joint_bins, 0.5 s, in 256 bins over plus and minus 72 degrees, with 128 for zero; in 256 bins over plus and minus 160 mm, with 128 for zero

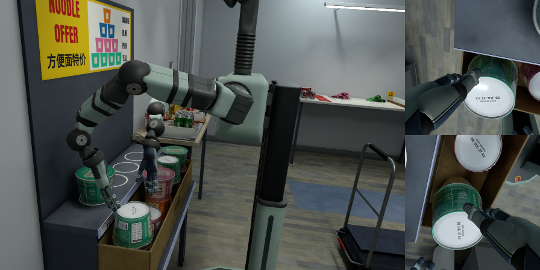R joints 84 5 76 100 37 10 126, 384 194 321, 36 88 -31, -48 -11 -87, 35, tips 58 74 73, 28 118 83, 4 125 91, -18 119 85. L joints 111 28 28 79 57 -58 18, 414 248 320, -59 -68 -43, 6 -57 82, 36, tips 58 -74 73, 28 -118 84, 5 -127 88, -19 -118 86. Torso joints 789. Base. Camera 60 1093 773, 11 -95 -29, -99 -13 7

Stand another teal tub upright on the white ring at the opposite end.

119 126 120 119 119 130 117 111 128 128 128 128 128 128 128 128 128 128 128 128 114 127 129 119 121 132 130 114 128 128 128 128 128 128 128 128 128 128 128 128 128 128 128 128
